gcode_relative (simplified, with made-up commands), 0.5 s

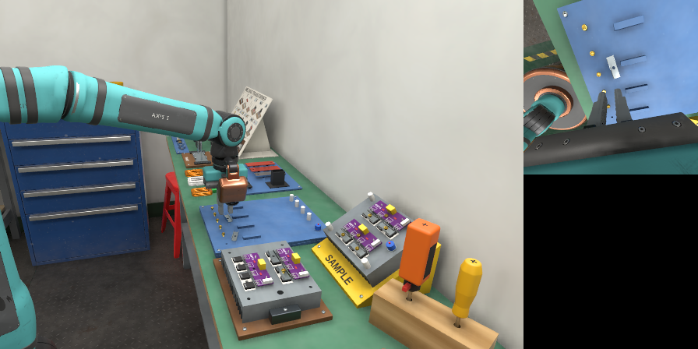R 544 -177 54, -1 -1 -100, 73 -68 0, 15. Base. Camera -185 -689 497, 82 45 -36, 49 -87 3

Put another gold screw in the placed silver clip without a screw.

G91 G1 X23.0 Y42.4 Z-14.1
